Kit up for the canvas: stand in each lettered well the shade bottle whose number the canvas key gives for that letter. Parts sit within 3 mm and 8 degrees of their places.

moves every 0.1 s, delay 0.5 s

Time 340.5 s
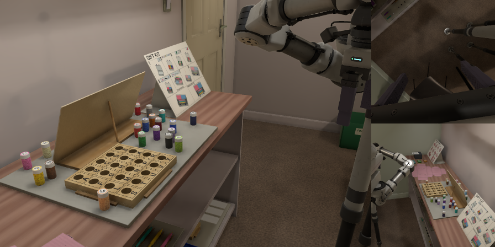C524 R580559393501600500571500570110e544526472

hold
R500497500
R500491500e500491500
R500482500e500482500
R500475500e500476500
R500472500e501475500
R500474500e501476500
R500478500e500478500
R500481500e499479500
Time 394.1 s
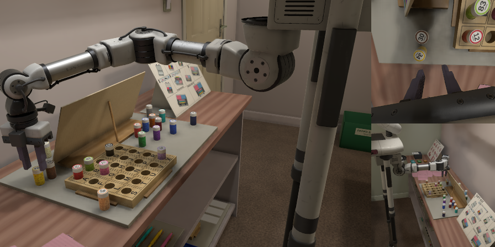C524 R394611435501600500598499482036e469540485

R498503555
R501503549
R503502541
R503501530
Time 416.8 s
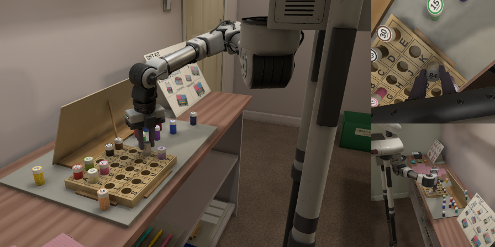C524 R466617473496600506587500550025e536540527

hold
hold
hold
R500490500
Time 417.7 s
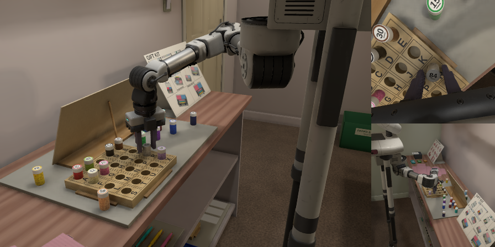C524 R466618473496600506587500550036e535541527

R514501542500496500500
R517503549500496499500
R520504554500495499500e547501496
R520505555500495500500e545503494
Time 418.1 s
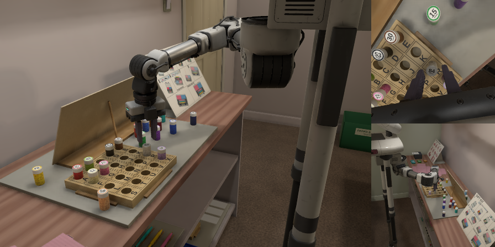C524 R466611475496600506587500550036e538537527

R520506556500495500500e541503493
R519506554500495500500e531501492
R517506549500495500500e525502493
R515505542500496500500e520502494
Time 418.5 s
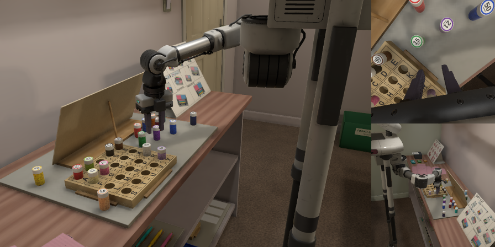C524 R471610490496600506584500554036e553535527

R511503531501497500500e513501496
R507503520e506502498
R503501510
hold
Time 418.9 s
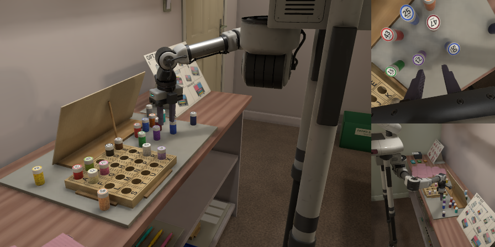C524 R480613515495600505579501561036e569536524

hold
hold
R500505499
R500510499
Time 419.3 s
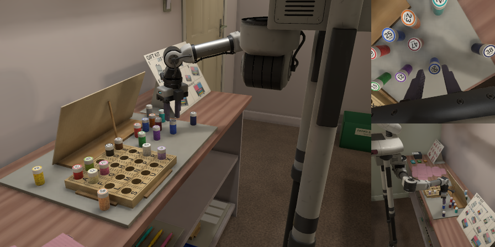C524 R484614527495600505577500564036e575537522

R500515499
R500515500500499499484
R500511500
R500505500500500500500
R500502500
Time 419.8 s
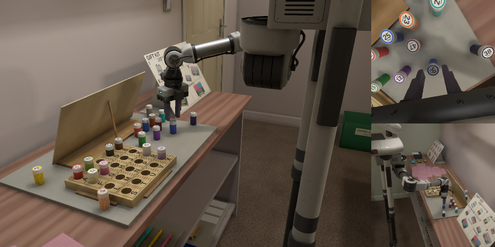C524 R484614527495600506577500564036e576538522

hold
hold
R499500500500500500492
hold
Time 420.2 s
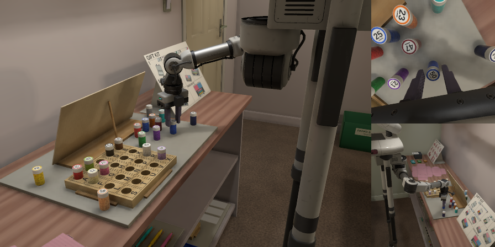C524 R484620527496600505577500564036e575540523

hold
hold
R499492498
R498483497
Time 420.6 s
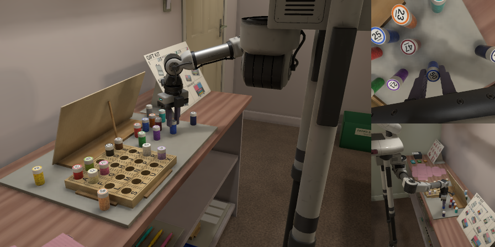C524 R484620527496600505577500564025e575541523

R494475493
R491472489
R485471482
R479473476
R472479468
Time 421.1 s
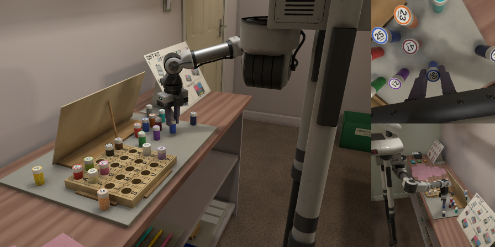C524 R484620527496600505577500564025e575540523

R467484462
R464490456
R462495454
R461498454e446502503
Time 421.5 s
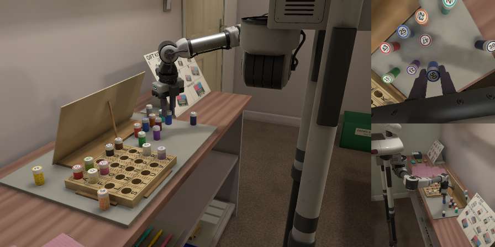C524 R480609522495600506577500564025e572534523

R461499454e445504500
R461498454
R461497454
R462494455
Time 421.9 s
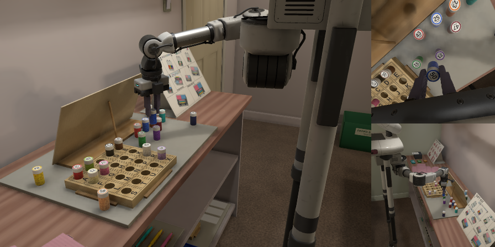C524 R466601505496600505577500564025e557530526

R464493456
R468498462
R474507469
R480523476
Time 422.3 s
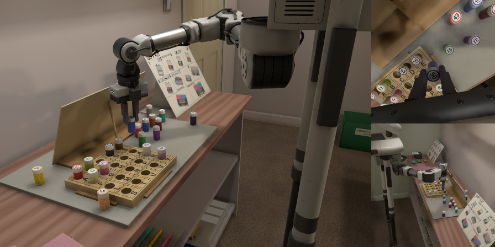C524 R450601486496600505577500564025e535531526

R484534482
R491533489
R497523496
R500511500
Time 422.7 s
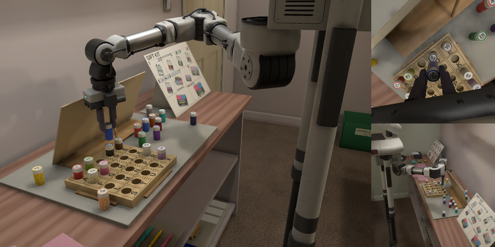C524 R438599471496600505577499564025e513530520

hold
R500500500
hold
R500500500
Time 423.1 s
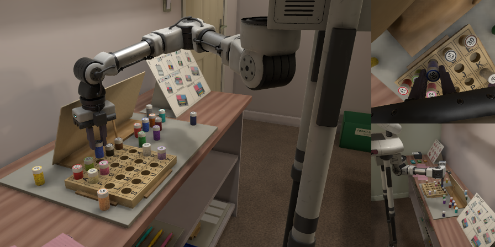C524 R431611463496600505577500564025e503536516

R500502500
R500504500
R500505500
R500505500
R500505500
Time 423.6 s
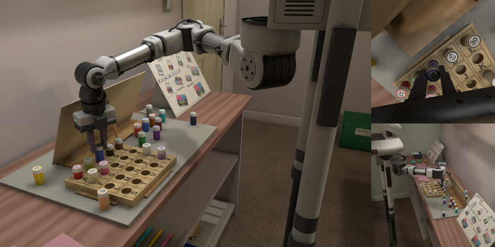C524 R431613463496600505577500564025e502537516

R500506500
R500506500
R500505500
R500505500
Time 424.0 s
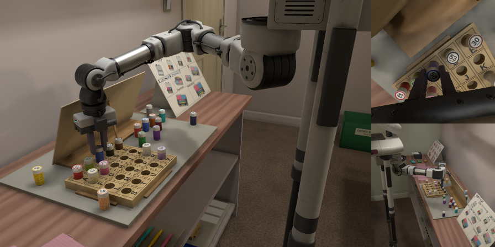C524 R431614463496600505577500564025e502538516

R500505500
R500504500
R500502500500500500511
hold
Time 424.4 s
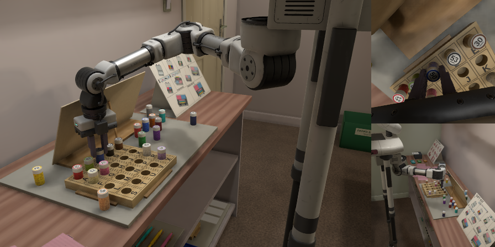C524 R431617463496600505577500564025e502539516

hold
hold
hold
hold
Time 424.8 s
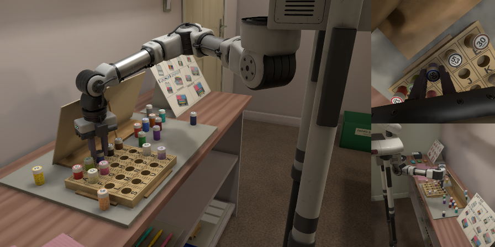C524 R431618463496600505577500564025e502540516

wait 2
R500489500
R500476500
R499459501
R500447500
R500440500
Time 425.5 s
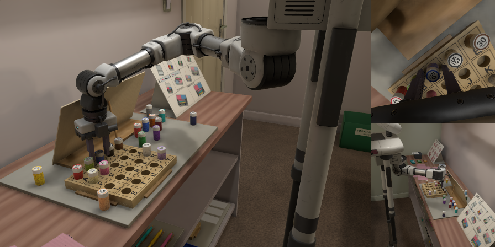C524 R431619463496600505577500564036e502540516

R500439500e506473498
R499440503
R497441507500501500500
R492446518500503500500
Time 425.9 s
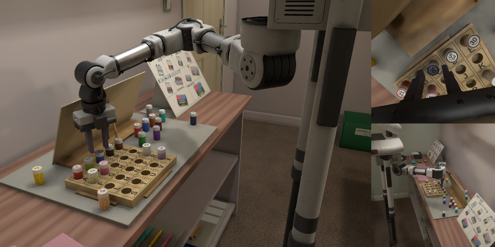C524 R431610463496600505577500564036e503535516

R488454531500505499500
R484470544499507499500
R482484552499507499500
R482499557499508499500
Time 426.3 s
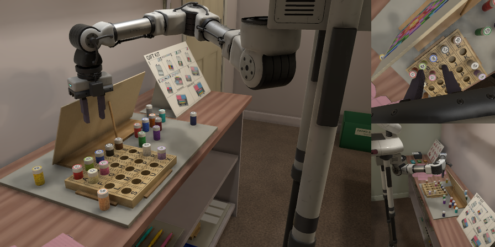C524 R431585463496600505577500564036e505524515

R483509557499508499500
R486519555499508499500
R488526553499507499500
R489533550500507500500
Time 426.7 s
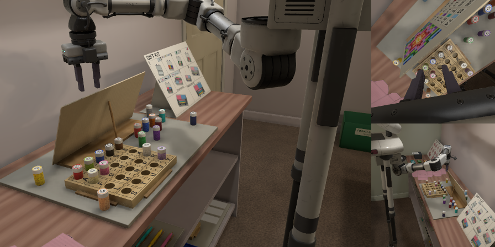C524 R428567472496600505580500560036e508516514

R491539546500506500500
R493543542500505500500
R494546539500505500500
R495549535500505500500
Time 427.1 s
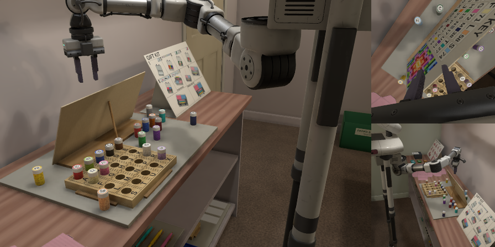C524 R420569497499600502586500550036e508520516

R496550533500505500500
R497550530499504500500
R497548526500503500500
R498536518500502500500
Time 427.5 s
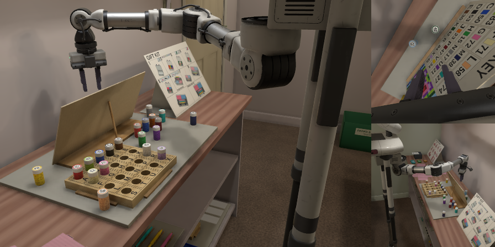C524 R416583516500600501591500543036e506529517

R499522511
R500509505500501501500
hold
R500500500
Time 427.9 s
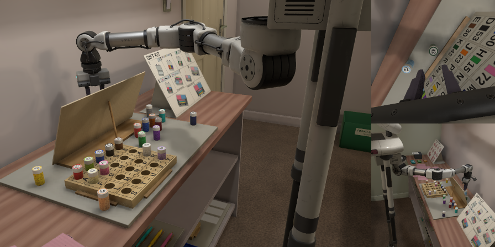C524 R414603530500600500593500536036e503540517

hold
R500500500
R500505500
R500510500
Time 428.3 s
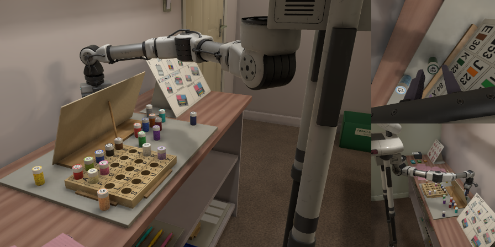C524 R414614536500600500594500534036e501546516

R500514500
R499514500500500500484
R500511500
R500506500
hold
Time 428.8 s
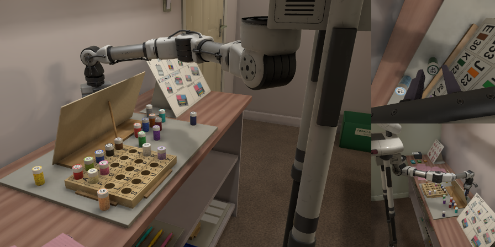C524 R414615536500600500594500534036e502546516

hold
hold
R500500500500500500492
hold
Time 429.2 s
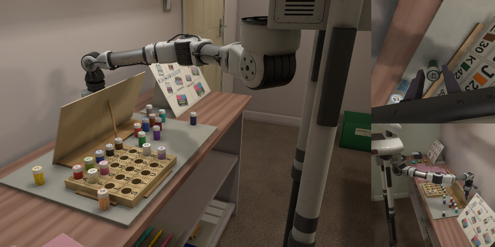C524 R414620536500600500594500534030e501549515

hold
R500490499
R501478498
R502464496
R505455494
R506447491
R507443489
R509442487
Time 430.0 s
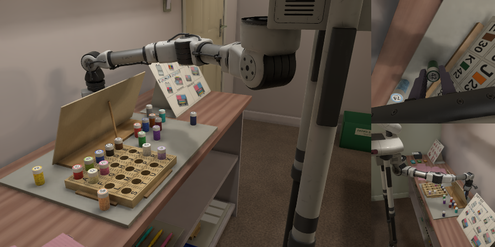C524 R413618535500600500594500534025e501549515

R511443485
R513445482
R515447478
R518451474
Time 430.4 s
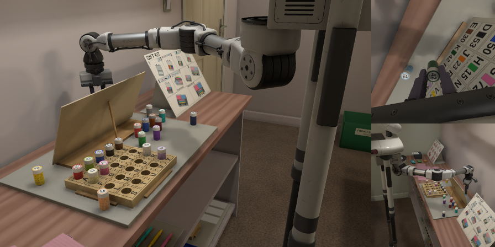C524 R415602533500600500594500534025e504540517

R521456470
R524466466
R526477462
R528493460
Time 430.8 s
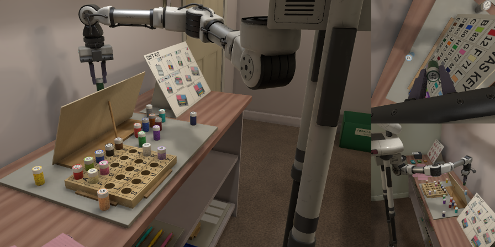C524 R420576526500600500594500534025e510527518

R529507459
R528522460
R526533462
R523544467
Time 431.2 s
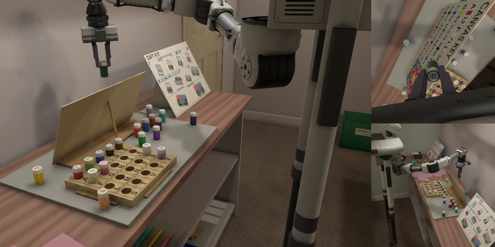C524 R429560513500600500594500534025e517517518

R520550471
R517553476
R514554479
R512556483
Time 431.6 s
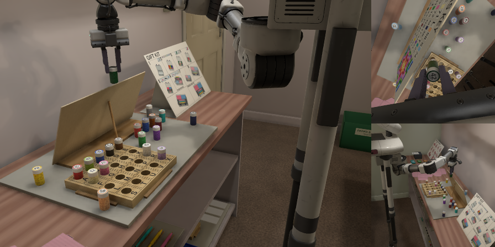C524 R441564497500600501594500534025e527515520

R510555485
R508550488
R506543491
R504532494
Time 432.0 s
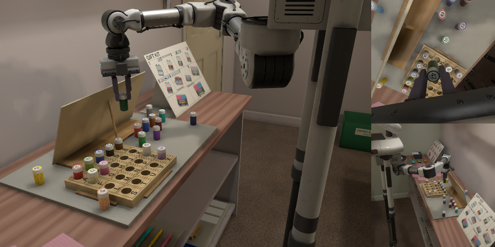C524 R449584486500600500594500534025e531522523

R502521497
R501510498
hold
hold
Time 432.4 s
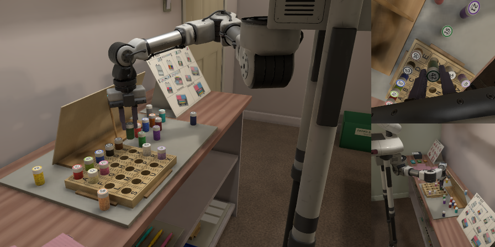C524 R453605480501600500594499534025e530532525

hold
hold
hold
R500499501
